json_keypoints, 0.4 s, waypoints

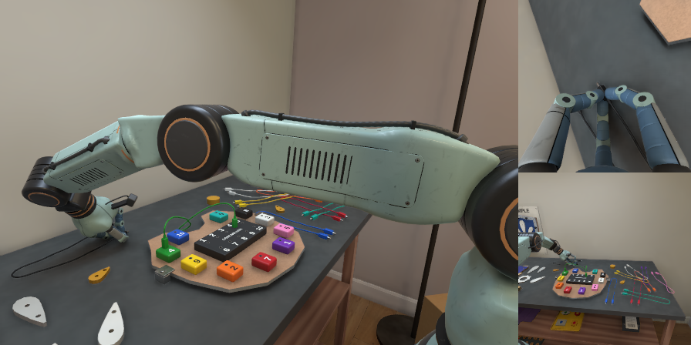R 712 5 774, 25 -61 -75, -28 70 -66, 5, tips 0 -10 145, 11 3 144, -11 2 144. Base. Camera 31 391 1143, 53 -80 -27, -83 -56 3
{"arm": {"points": [681.5, 78.6, 863.9, 715.2, -3.6, 782.2, 708.1, 14.1, 765.4], "thumb": [0.0, -9.9, 144.9], "index": [11.2, 2.8, 144.2], "middle": [-10.5, 2.2, 144.5]}, "base": [0.0, 0.0, 0.000]}

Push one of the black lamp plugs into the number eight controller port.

{"arm": {"points": [681.1, 77.5, 897.3, 718.0, -12.7, 823.1, 704.0, 21.6, 790.7], "thumb": [0.0, 14.8, 128.0], "index": [-21.8, -13.2, 115.2], "middle": [22.9, -12.4, 115.6]}, "base": [0.1, 0.2, 0.000]}
